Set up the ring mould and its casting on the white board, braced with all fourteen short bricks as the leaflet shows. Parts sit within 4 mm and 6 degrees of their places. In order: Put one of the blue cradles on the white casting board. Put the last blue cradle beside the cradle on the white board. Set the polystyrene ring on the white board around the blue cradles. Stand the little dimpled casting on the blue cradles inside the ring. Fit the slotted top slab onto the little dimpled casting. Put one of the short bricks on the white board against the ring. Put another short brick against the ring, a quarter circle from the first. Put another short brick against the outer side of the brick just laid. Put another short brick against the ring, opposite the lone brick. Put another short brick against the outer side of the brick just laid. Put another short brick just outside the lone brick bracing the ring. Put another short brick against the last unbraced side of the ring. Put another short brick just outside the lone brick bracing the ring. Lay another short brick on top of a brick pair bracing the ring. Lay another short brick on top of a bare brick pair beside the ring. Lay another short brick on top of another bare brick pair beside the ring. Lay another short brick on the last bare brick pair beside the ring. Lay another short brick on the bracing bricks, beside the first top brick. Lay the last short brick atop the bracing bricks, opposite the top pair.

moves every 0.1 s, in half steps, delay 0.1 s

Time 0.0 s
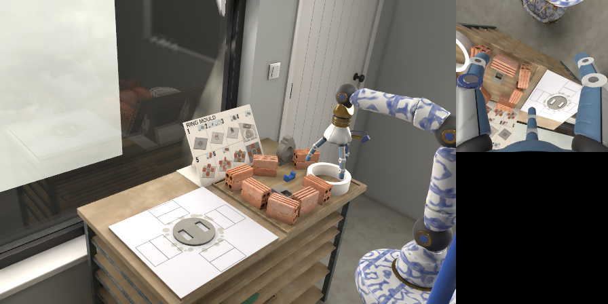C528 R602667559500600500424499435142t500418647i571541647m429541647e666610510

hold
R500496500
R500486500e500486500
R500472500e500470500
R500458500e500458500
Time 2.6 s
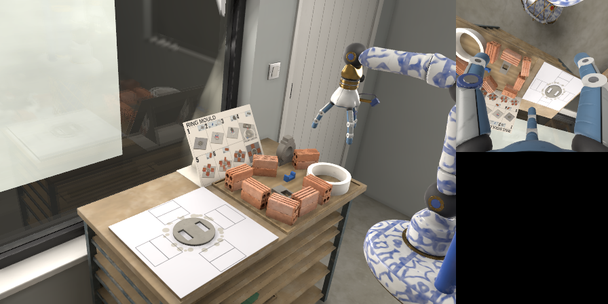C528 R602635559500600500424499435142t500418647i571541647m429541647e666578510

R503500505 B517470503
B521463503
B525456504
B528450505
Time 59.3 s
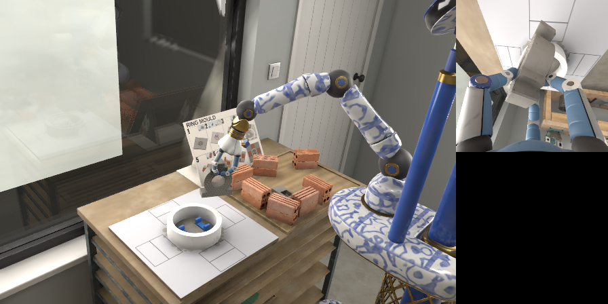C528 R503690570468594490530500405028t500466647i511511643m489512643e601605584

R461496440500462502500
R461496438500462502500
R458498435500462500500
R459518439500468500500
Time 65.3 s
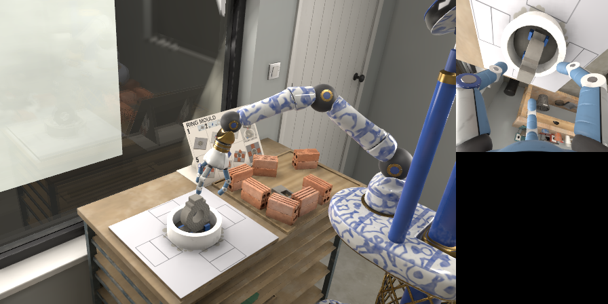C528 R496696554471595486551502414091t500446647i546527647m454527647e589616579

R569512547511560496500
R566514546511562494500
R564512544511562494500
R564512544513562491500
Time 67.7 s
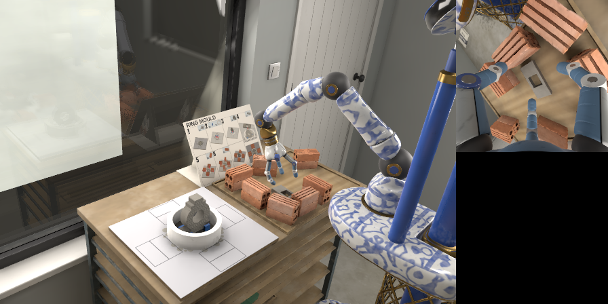C528 R572712609541589480424545547091t500446647i546527647m454527647e599606584

R554532544489552498500
R549550541491542498500
R532554528496524499500
R513546512
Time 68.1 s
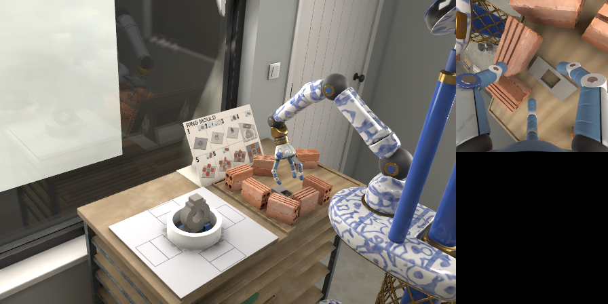C528 R582720617532586461445551567091t500446647i546527647m454527647e603611596

R502526502
hold
R500500500500500500500
R500500500
hold
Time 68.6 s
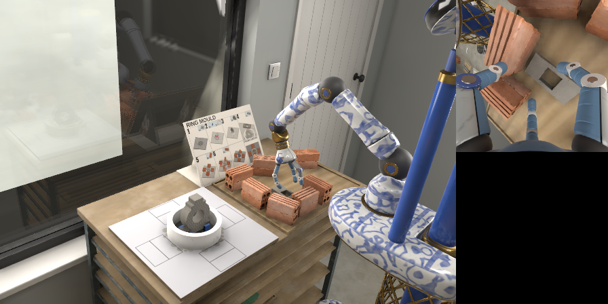C528 R583725618531586460446551567091t500446647i546527647m454527647e602615599

hold
hold
R498516500
R496536501502502502500
R496550501
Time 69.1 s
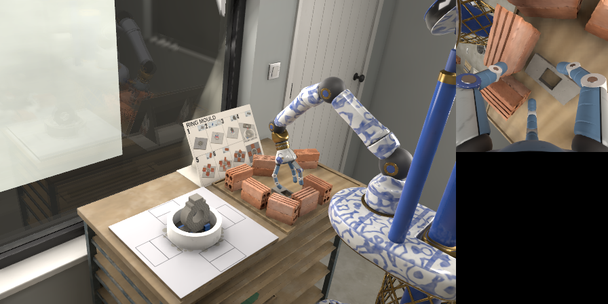C528 R583725618531586460446551567091t500446647i546527647m454527647e601615600

R498552498
R500544500
R500532500
R500516500
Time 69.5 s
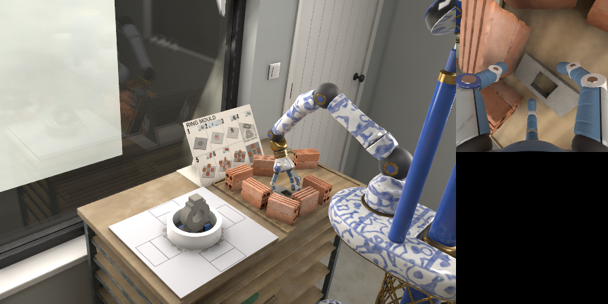C528 R582736618531586460447550568091t500446647i546527647m454527647e599622602

hold
hold
hold
Ri485492500m514492500
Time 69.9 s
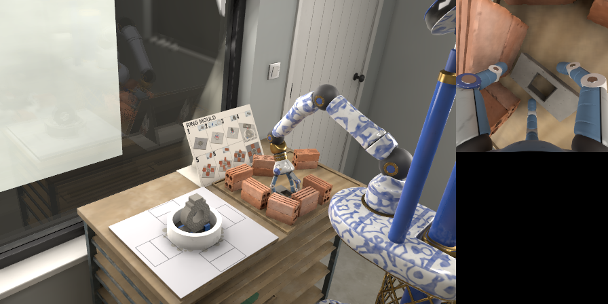C528 R582739618531587461447550568091t500446647i546527647m454527647e598623603

Ri492495503m508495503
Ri492495503m508495503
Ri492495503m508495503
Ri489494501m511494501
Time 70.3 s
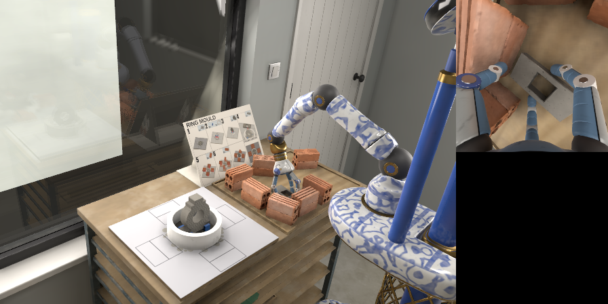C528 R582739618531587461447550568077t500446647i537522649m462521649e598623603

Ri488493500m512493500
Ri486493499m514493499
Ri485494498m514495499
Ri486496498m514497498
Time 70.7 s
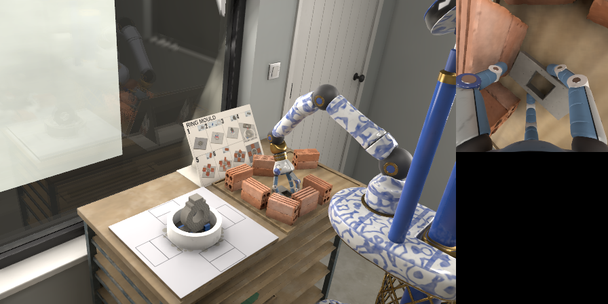C528 R582739618531587461447550568071t500446647i534516651m465517651e598623603

Ri486498498m514498498
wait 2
R500486500
R500472500
R500462500
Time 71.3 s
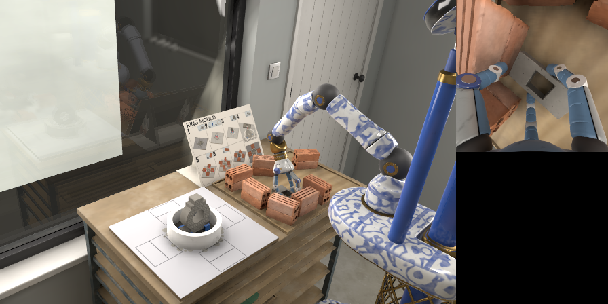C528 R582737618531587461447550568071t500446647i534517652m465517652e598622603

R500462500
R500474500
hold
hold
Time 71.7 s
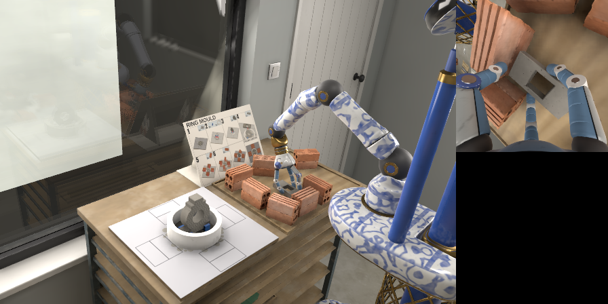C528 R582731618530587461446550568071t500446647i534517652m465517652e600618601

hold
R500466500
R498432498500502500500
R481410486500508500500
R457408470500514500500
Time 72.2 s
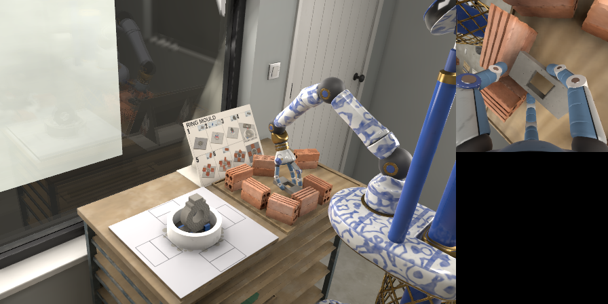C528 R582724618530587461447550569071t500446647i534517652m465517652e602614599

R431428451500526500500
R414454436500538500500
R404468429500544498500
R402470428498546500500
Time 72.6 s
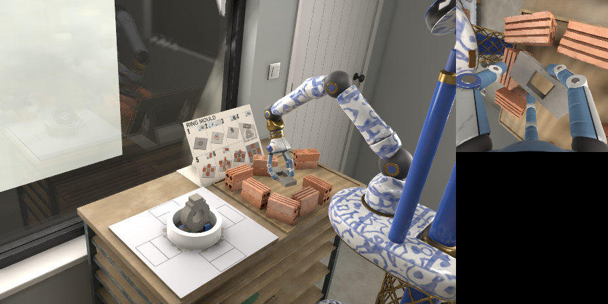C528 R569709608523587456460549577071t500446647i534517652m465517652e603607592

R404470428498546500500
R404470428500546502500
R402470428500546502500e483492456
R400470428500548502500
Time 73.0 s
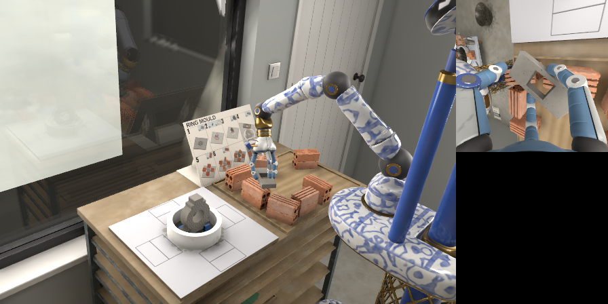C528 R548703593508587451487550586071t500446647i534517652m465517652e600606585

R400470428500548502500
R402470428500546502500
R402470430500546502500
R400470430500546502500
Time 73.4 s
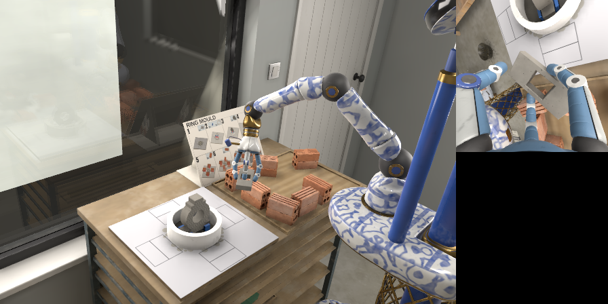C528 R527697577492587451516549585071t500446647i534517652m465517652e596605576

R400470430500548502500
R400470428501548504500
R398468429501548504500
R400472430500546502500
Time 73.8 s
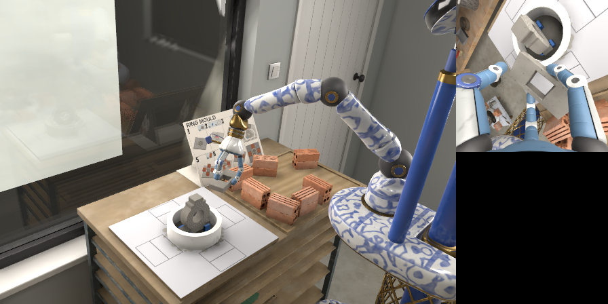C528 R506691562477587456543549576071t500446647i534517652m465517652e593606566

R407490435500538502500
R419510443501528504500
R448530464
R479538486500506502500
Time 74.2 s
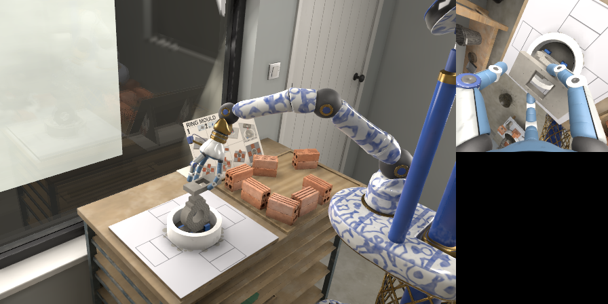C528 R487688548466587464562549562071t500446647i534517652m465517652e586614556

R496526501500502502500
R500510502
hold
hold
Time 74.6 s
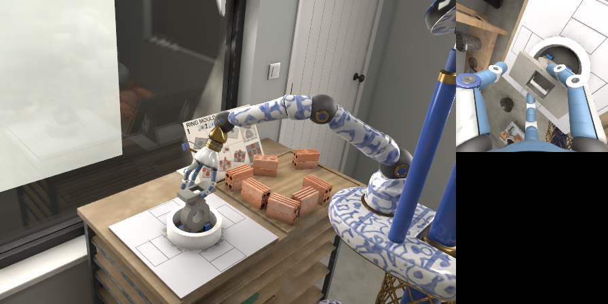C528 R484694546464587465563550560071t500446647i534517652m465517652e583617555

hold
R498508500
R496516501500500502500
R498518500
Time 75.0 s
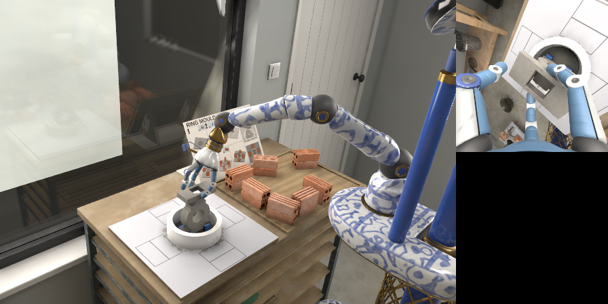C528 R484695546464587465562550560071t500446647i534517652m465517652e583617555

R502516500
R502514500
R500514500
R500512500
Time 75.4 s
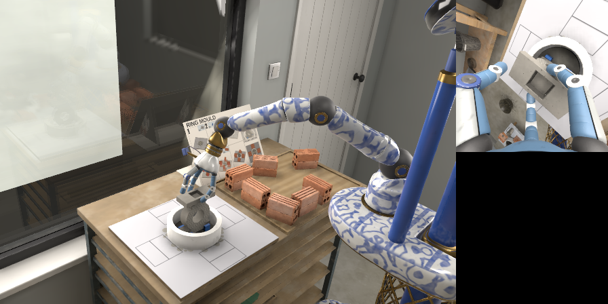C528 R484699546464586465562550560071t500446647i534517652m465517652e582619555

R500510502
R500506502
hold
hold
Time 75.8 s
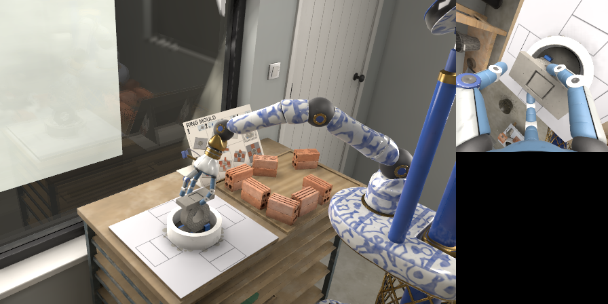C528 R483701546464586465562550560071t500446647i534517652m465517652e582620556

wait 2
Ri519511500m481511500
Ri518510500m482510500
Ri519511499m481511499
R500502500i519512497m481512497
Ri518513495m482513495
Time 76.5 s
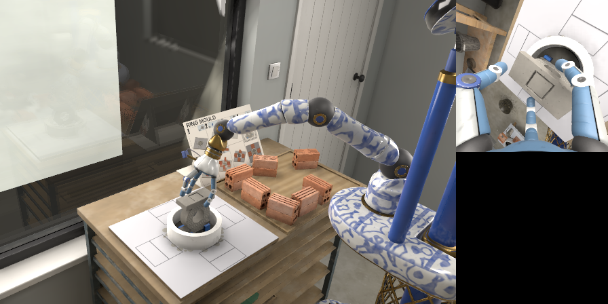C528 R483701546464586465562550560095t500446647i550526652m449526652e582620556

Ri518513494m482513494
Ri518512492m482512492
Ri514509493m486509493
Ri510506495
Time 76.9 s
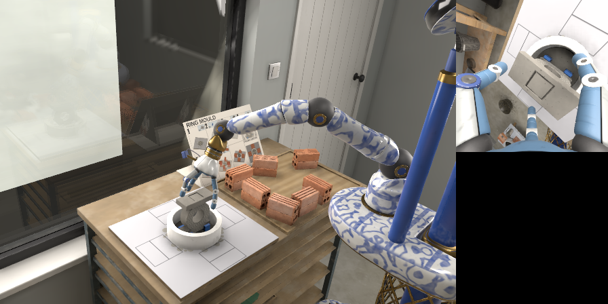C528 R483701546464586465562550560130t500446647i571541646m428541646e582620556

Ri505503497
hold
hold
R505480505
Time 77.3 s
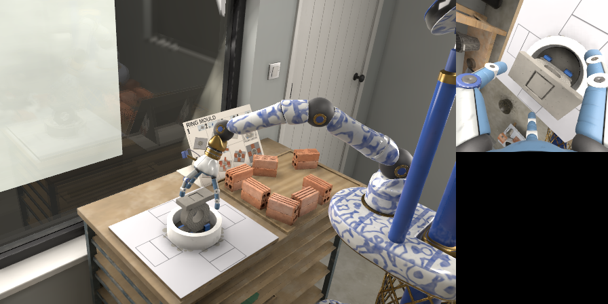C528 R483701546464586465562550560142t500446647i581547641m419546642e582620556

R513462514500498500500
R536458538500496500500
R559466562500492498500
R575480581502486498500
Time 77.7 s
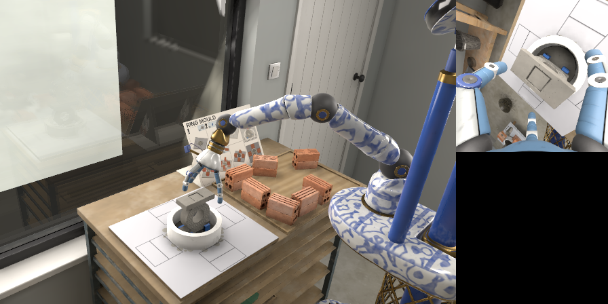C528 R487696550464586465561550561142t500446647i581547641m419546641e585615557

R586494591503480495500
R588504594503478495500e531472545
R588508594501478496500e527480544
R590510594501476496500
